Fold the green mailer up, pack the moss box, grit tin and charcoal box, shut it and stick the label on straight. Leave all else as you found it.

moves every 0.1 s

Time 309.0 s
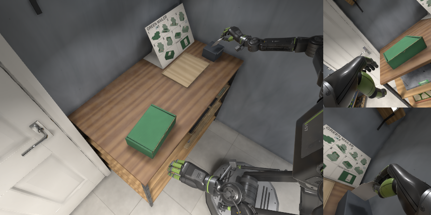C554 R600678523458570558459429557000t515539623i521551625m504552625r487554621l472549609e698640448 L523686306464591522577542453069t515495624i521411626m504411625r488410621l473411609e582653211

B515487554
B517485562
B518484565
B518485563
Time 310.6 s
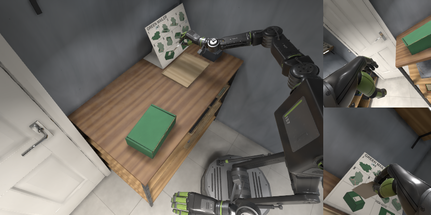C554 R534679510443571543444429543000t515539623i521551625m504552625r487554621l472549609e647640468 L525686281459591510588542478069t515495624i521411626m504411625r488410621l473411609e611653206

R494498474501501501500
R488498451502501502500
R485498440502501503500
R485497440502502502500t501505499i500496499
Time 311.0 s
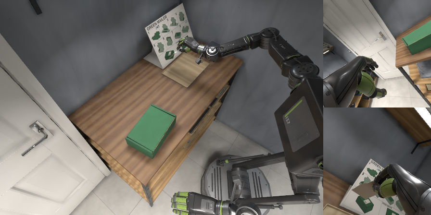C554 R529679490442568545447426542000t515539623i521551625m504552625r487554621l472549609e644642467 L525686281459591510588542478069t515495624i521411626m504411625r488410621l473411609e611653207

R485498441502502502500t501506498
R485498442502502503500e469511494
R485498441503502503500t501507498i499495498m500498500e464513491
R485497441503502502500t501506498e462515488
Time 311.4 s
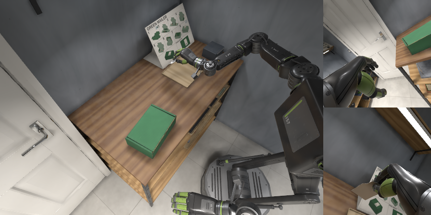C554 R522678464441564550451423541000t516540623i521551625m504552625r487554621l472549609e631647465 L525686280459591510588542478069t515495624i521411626m504411625r488410621l473411609e611653206

R485499441502501502500t501505499i499496499e460517484
R485498441502501502500t501504499m500499500e458515481
R486498442502502502500e456515476
R485498442502502503500e456516471
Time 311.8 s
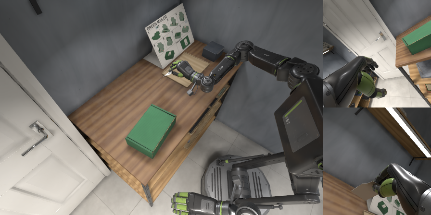C554 R515677438440560553455420539000t515539624i521550626m503552626r487554621l472549609e613654456 L525686280459591510588542478069t515495624i521411626m504411625r488410621l473411609e611653206

R485499442502502503500i500497498e456516466
R485499442502502502500e458515462
R486498442502501502500e461513459
R486498441502501502500e463512454
